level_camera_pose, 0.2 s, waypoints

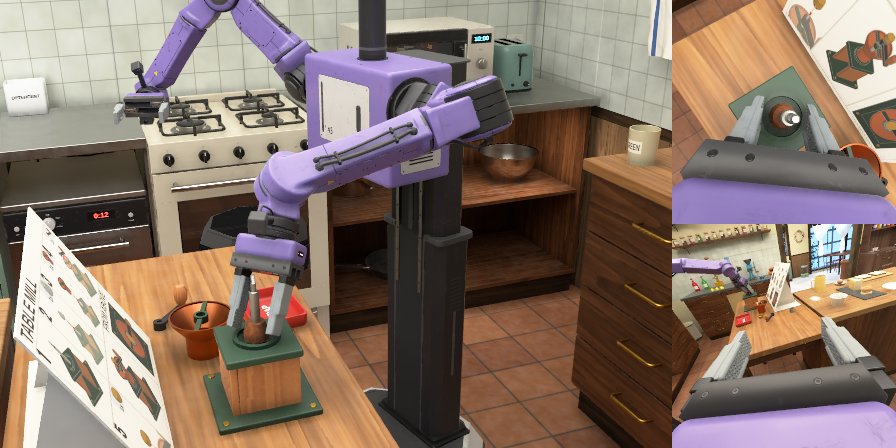R -476 408 1768, 7 7 -99, -100 -1 -7, 94. L -128 524 958, -22 84 -50, -91 0 40, 52. Base. Camera 650, -1 36 93, 100 2 0
R381602692507507401400499493094 L468631490478584450409500540052 B500500500

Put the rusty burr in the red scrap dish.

L468631490478583450408500540012
